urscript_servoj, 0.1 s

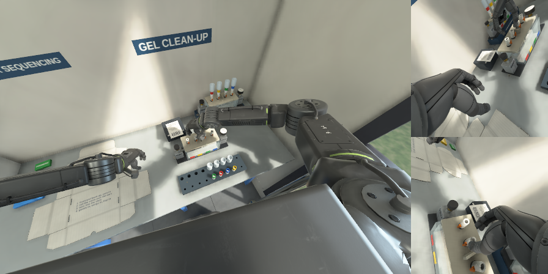R joints 67 36 -96 95 51 -39 30, 524 -55 956, 0 0 -100, 71 70 0, 31, tips 13 18 104, 20 61 106, 6 62 105, -8 34 55, -18 32 50. L joints 85 63 -123 129 20 -49 81, 417 195 983, 0 0 -100, -95 30 0, 28, tips 13 -19 105, 20 -60 106, 5 -60 105, -8 -34 55, -18 -33 50. Torso joints 874. Base. Head -14 56. Camera 123 -17 1532, 54 -13 -83, -24 -97 0
servoj([1.1730, 0.6260, -1.6760, 1.6616, 0.8824, -0.6783, 0.5204]) # right
rq_move(156) # right
set_thumb([0.013, 0.018, 0.104]) # right
set_index([0.020, 0.061, 0.106]) # right
set_middle([0.006, 0.062, 0.105]) # right
set_ring([-0.008, 0.034, 0.055]) # right
set_little([-0.018, 0.032, 0.050]) # right
servoj([1.4826, 1.1001, -2.1552, 2.2543, 0.3465, -0.8476, 1.4083]) # left
rq_move(167) # left
set_thumb([0.013, -0.019, 0.105]) # left
set_index([0.020, -0.060, 0.106]) # left
set_middle([0.005, -0.060, 0.105]) # left
set_ring([-0.008, -0.034, 0.055]) # left
set_little([-0.018, -0.033, 0.050]) # left
set_torso([0.874])
set_base([0.000, 0.000, 0.0000])
set_head([-0.2436, 0.9782])

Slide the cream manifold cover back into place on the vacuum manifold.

servoj([1.1611, 0.6402, -1.6915, 1.6393, 0.9101, -0.6343, 0.4624]) # right
rq_move(155) # right
set_thumb([0.013, 0.017, 0.104]) # right
set_index([0.020, 0.062, 0.106]) # right
set_little([-0.018, 0.033, 0.049]) # right
servoj([1.4827, 1.0997, -2.1553, 2.2532, 0.3472, -0.8470, 1.4079]) # left
set_index([0.020, -0.060, 0.105]) # left
set_base([0.000, 0.000, 0.0001])
